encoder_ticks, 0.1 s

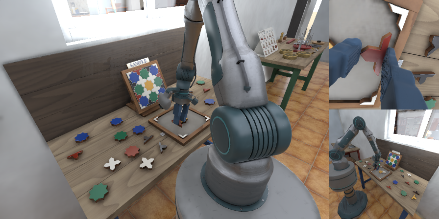R joints 12 38 120 22 32 -53, 457 -42 72, -9 22 -97, -34 91 24, 33. Torso joints 245. Base. Camera -172 272 611, 78 -31 -55, -40 -92 -4
2188,2480,3414,2300,2409,1450,33,245,0,0,2048

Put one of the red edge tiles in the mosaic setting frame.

2158,2488,3431,2337,2385,1442,24,245,0,0,2048
